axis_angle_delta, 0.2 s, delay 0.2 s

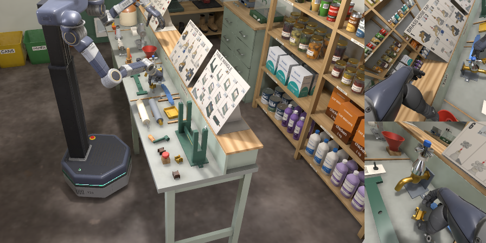R 450 115 49, -20 15 -97, 60 80 0, 42, tips 15 18 124, 24 75 125, 6 75 125, -10 40 66, -21 39 59. L 431 438 319, 0 0 -100, -97 26 0, 96, tips 15 12 123, 21 -106 124, 4 -106 125, -13 -107 122, -28 -104 102. Base. Camera 721 -1876 1243, -3 79 -61, 100 5 2

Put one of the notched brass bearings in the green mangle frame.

right position: -0.2 -0.2 -3.1; rotation: -0.49 -0.87 -0.04 0.4; gripper: 4.2; thumb: 0.0 0.0 0.1; index: 0.0 0.0 0.0; middle: 0.0 0.0 0.0; ring: 0.0 0.0 0.0; little: 0.0 0.0 0.1
left position: 0.0 0.0 0.0; rotation: 0.09 -0.99 -0.07 0.1
base: 0.0 0.0 0.0
